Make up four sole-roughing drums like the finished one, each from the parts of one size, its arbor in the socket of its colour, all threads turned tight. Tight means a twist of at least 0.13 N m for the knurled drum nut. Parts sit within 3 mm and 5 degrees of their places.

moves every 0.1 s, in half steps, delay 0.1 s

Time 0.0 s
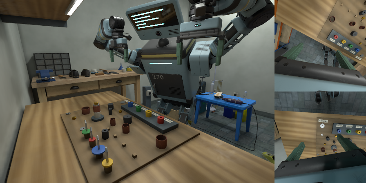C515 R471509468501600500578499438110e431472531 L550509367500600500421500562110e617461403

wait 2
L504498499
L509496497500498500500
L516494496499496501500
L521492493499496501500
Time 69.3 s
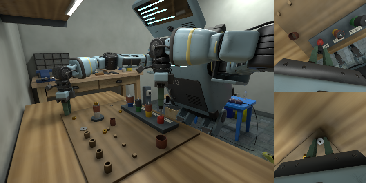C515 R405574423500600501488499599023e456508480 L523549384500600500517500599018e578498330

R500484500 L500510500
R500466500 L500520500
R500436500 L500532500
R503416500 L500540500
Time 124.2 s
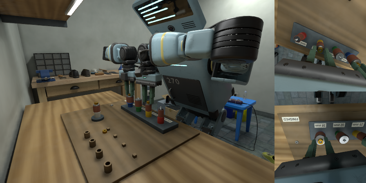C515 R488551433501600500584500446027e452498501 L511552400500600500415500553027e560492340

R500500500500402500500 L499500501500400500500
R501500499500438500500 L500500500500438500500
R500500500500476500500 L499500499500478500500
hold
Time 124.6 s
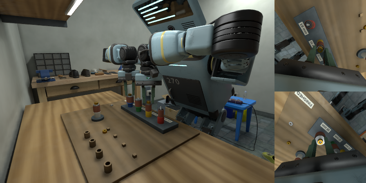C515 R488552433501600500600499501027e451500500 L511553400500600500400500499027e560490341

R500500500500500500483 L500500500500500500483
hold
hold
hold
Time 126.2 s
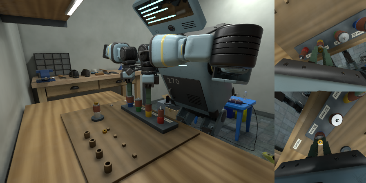C515 R489552433500600499469499405016e453492501 L512553400500600500530500595017e559498339

R497508503500612500500e503490500 L500508500499612499500
R497508503500614500500e503488500 L500508500499614499500
R497508503500614500500e504486499 L500508500500614500500
R497508503501614501500e504486496 L500508500500616500500
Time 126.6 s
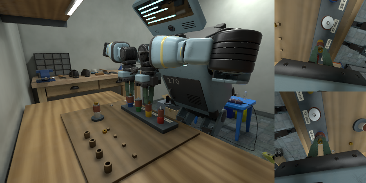C515 R488552433500600499409499459016e453489501 L512553400500600500591500542017e559500339

R497508503501614501500e504486496 L500508500499616499500
R497508503500614500500e504486499 L500508500499612499500
R497508503500614500500e504486499 L500508500499614499500
R497508503501612501500e504486496 L500506500500614500500
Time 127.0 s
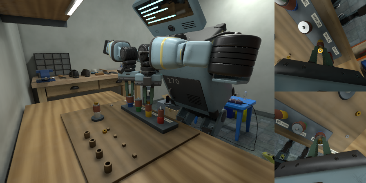C515 R488552433500600499409500541016e454486501 L511553400500600500592500461017e559503339

R497508503501614501500e506484494 L500506500500614500500
R497506503500614500500e507484496 L499504499500614500500
R497504503500606500510 L499502499499608499510
R497500503503566500506 L499498499500568500506
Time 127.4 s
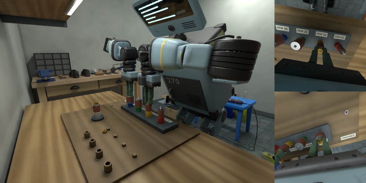C515 R488552433499600500459500591016e455483501 L512553400500600500542500409016e559504339

R499496501501526501500 L497496500500526500500
L500496500
hold
hold
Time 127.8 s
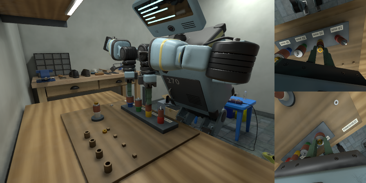C515 R488551433499600501488499599022e456482501 L511552400500600500513500401022e558505339

R500500500500500500488 L500500500500500500487
hold
hold
hold
R499500501501504499500 L500500500500504500500
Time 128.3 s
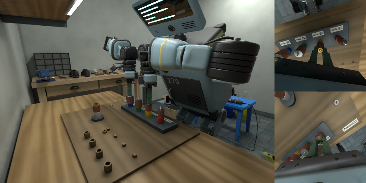C515 R488551433499600500488499599017e456481501 L511552400500600500513500401017e558505339

R499500501500528500500 L500500500500528500500
R500500503500556500500e506486500 L500500500500556500500e500498500
R500500503500570500500 L500500500500570500500
R500500503500568500500 L500500500500566500500
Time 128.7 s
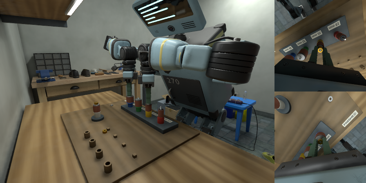C515 R488551433500600500520500598017e457480501 L511552400500600500480500402017e558505339

R500500503500544500500 L500500500500542500500
hold
hold
L500500500500500500500
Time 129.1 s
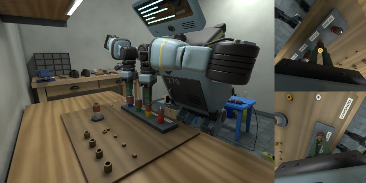C515 R488551433500600500539500592016e457479501 L511552400500600500462500408016e558506339

R500500500501500499490
hold
hold
R501500501501520501500 L500500500500520500500
R501500501500538500500 L500500500500538500500
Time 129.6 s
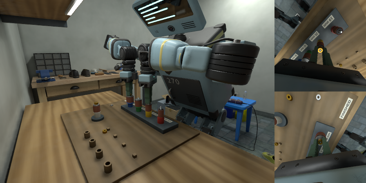C515 R488551433500600500540500592016e457479501 L511552400500600500460500408016e558506339

R500500500500530500500 L500500500500530500500
hold
hold
L500500500500522500500
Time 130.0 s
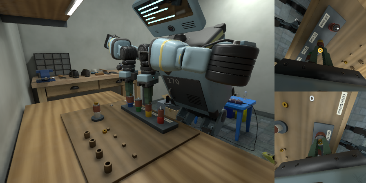C515 R488551433500600501555499584016e457478501 L512552400500600500446500416016e558506339

L500500500500538500500e501498499
L500500500500530500500
hold
hold
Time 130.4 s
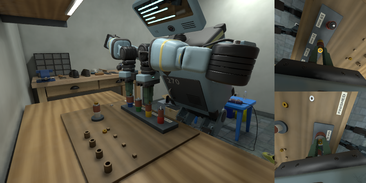C515 R488551433500600501555499584016e457478501 L511552400500600500432500427017e558506339

R500500500500466500500e500500500 L500500500500472500500
R500500500500434500512 L500500500500448500511
R500500500500448500500 L500500500500460500500
hold
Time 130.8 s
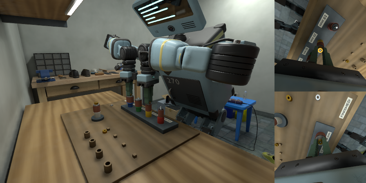C515 R488551433500600500529500596024e457479501 L511552400500600500450500414025e558506339

hold
R500498500 L499498499
R500488500 L499486499500498500500
R499476501500500500500 L499474499500494500500
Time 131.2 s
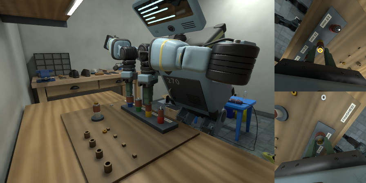C515 R488551433500600500526500597028e457479501 L511552400500600500452500412028e558505339

R490468507500496500500 L496462484500482500500
R478470515501490499504 L488456464500464500500
R457490527501484499500 L478466436500444500500e527478485
R440516538500480500500 L472484413500428500500e534488481
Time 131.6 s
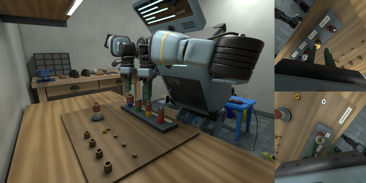C515 R485545435500600501520499598032e457479507 L510544395500600500470500405028e562501337

R428534546500476500500 L469494400500414500500e534494481
R424538548500474500500 L466496397500406500500e532494484
R422540549501474501500 L467494399500402500500e524494488
R425542546501476501500 L469494397500400500500e519492491
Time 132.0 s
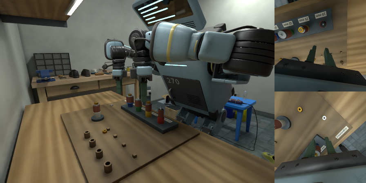C515 R469552445500600500503500600032e454487521 L503542373500600500534500406028e568500334

R445548535500478500500 L469496400500404500500
R466548522500484500500 L470496407499412501500
R483540511501490501500 L476514426497426500500
R494526503 L483530450499442499500
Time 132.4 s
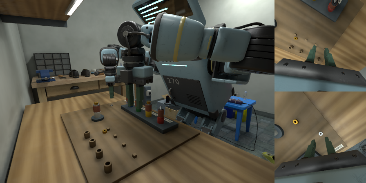C515 R459562452500600501489499599032e454493527 L496541353500600500586500449028e570500333

R500512500499498501500 L491532476500464500500
L497526491499482501500
R500500500 L500514500499494501500
L501504501500498500500
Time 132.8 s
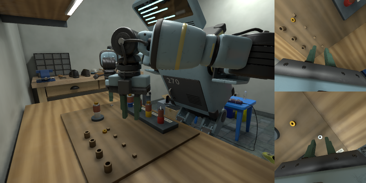C515 R459564452499600500487499599032e453494527 L494548348500600500595500470028e569503333

L500500500
hold
hold
hold
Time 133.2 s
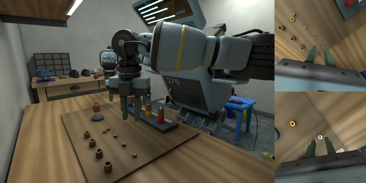C515 R459564452499600500488500599032e453494527 L494548348500600500596500471028e569503333

R500508500
R500518500
R500532500e497508491
R500536500e497506491
R500532500e497508494
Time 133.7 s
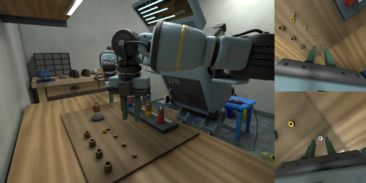C515 R459569452499600501488499599032e453495526 L494548348500600500596500471028e569503333

R500520500e497512497
R500510500e499508499
hold
hold
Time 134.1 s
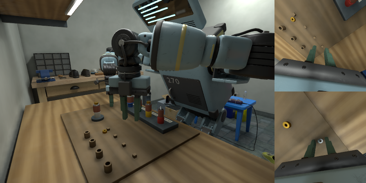C515 R459573452499600500488499599032e453497525 L494548348500600500596500471028e569503333

hold
R500500500500500500480
hold
hold
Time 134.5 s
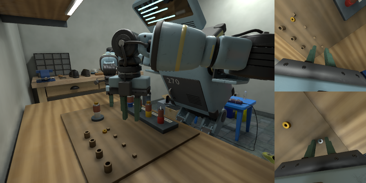C515 R459573452499600500488500599018e453497525 L494548348500600500596500471028e569503333

hold
hold
R500500500500500500493
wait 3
Re497522506
Re496536507
R500502500e498540507
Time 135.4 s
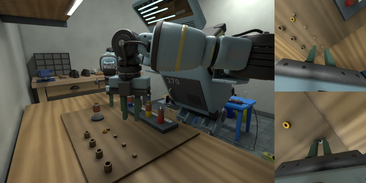C515 R459573452499600500488499599017e452501526 L494547348500600500596500471028e569502333

Re497538506 Le499498501
R501496499e498532504
R500484500
R500468500
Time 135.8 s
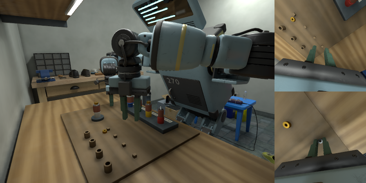C515 R459572452499600501488499599017e452507527 L494548348500600500596500471028e569502333

R499438499
R503418500
R504408496
R513418488
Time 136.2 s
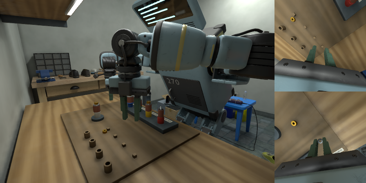C515 R459558452499600500488500599017e453500528 L494548348500600500596500471028e569502333

R532442467e498466460
R551466446e496468438
R564482431e496474418
R571490427e499482409
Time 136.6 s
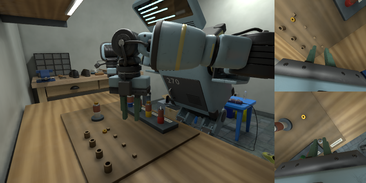C515 R467547444499600501488499599017e452494516 L494548348500600500596500471028e569502333

R573490423e505482404
R574492421e512482400
R575492423e518484403
R574492424e524486406
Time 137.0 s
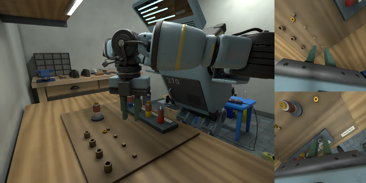C515 R482545427499600501488499599017e454490495 L494548348500600500596500471028e569502333

R574492424e532486403
R573490423
R574490421
R573492423
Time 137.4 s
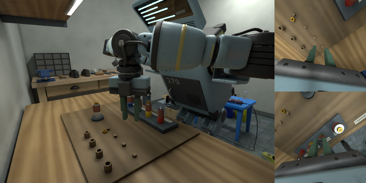C515 R498543410500600501488499599017e462487474 L494548348500600500596500471028e569502333

R574492424
R574490424
R571490427
R564498434
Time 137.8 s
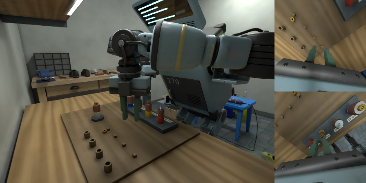C515 R514541394500600501487499599017e475487456 L494548348500600500596500471028e569502333

R546516450499500501500
R529530467
R513530485
R504522496
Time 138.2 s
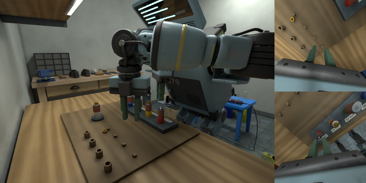C515 R523545384499600501487499599017e482489448 L494548348500600500596500471028e569502333

R500512500
hold
hold
hold
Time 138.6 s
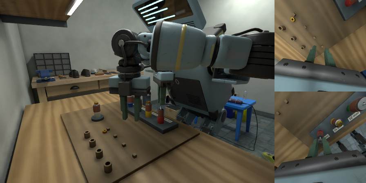C515 R523547384499600501487499599017e482490448 L494548348500600500596500471028e569502333

hold
R497504500
R496510501
R499518501
R500522500
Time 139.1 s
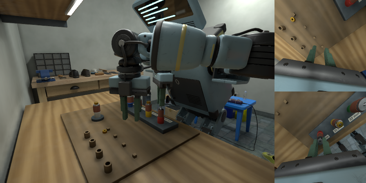C515 R523549384499600501488499599017e482491448 L494548348500600500596500471028e569502333

R500520500
R500516500
hold
R500504500
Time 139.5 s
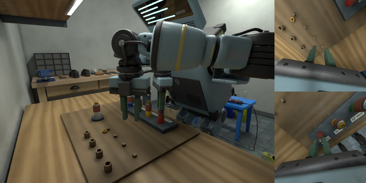C515 R523552384499600501488499599017e481493448 L494548348500600500596500471028e569502333

hold
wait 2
R500500500500500500511
hold
hold
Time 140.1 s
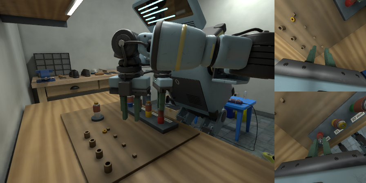C515 R523552384499600501487499599028e481493448 L494548348500600500596500471028e569502333

hold
R500492500
R500480500
R494466503500496500500 L496502504500500500504
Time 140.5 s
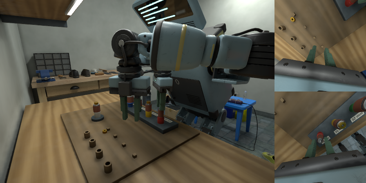C515 R523551384499600501487499599028e482492448 L494548348500600500596500471028e569502333

R484456510500488500500 L487504512
R464462520500480500504 L470510526
R440482535500476500500 L449516545
R421500545501472499500 L435522559500502500500
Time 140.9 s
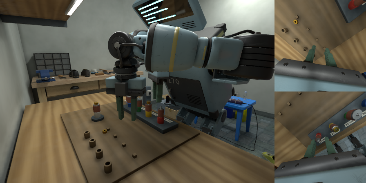C515 R515544388499600500475499597032e476489454 L488550353500600500596500471032e563503336

R412510550501468499500 L428526566e428504549
R410512553500466500500 L423526567e424506559
R408514554500466500500 L423524567e425506566
R410512553501464501500 L436532558
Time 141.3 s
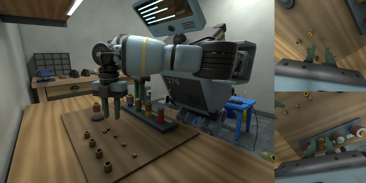C515 R496546400500600500452500588032e464492469 L472555368500600500595500470032e547505349

R408512551501462501500 L454542541
R408514551503462500500 L474546522500502500500
R411512552501462499500 L488532508
R408512551500462500500 L497520503
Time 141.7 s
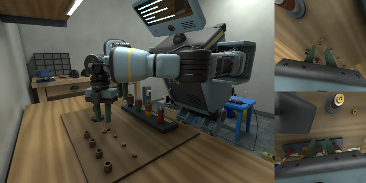C515 R477549411500600500430500571032e456496484 L466563374501600500595499469032e540509356

R410512553500464500500e480510566
R410512553501464501500e483510563
R408510551501466501500e487510562
R411514549500468500500
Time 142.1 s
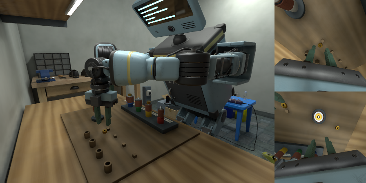C515 R457551422499600500414499550032e452499499 L466564374500600500595500469032e541509356

R421520545500470500500
R440532535500474500500
R464546520500480500500
R484550510501488501500
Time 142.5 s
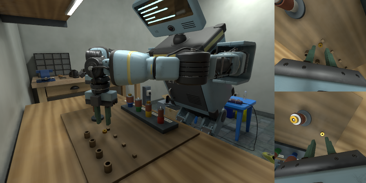C515 R444558430500600499406500533032e451503507 L466564374500600500595500469032e541510356

R494538503
R500520500500498500500 L500500500
hold
hold
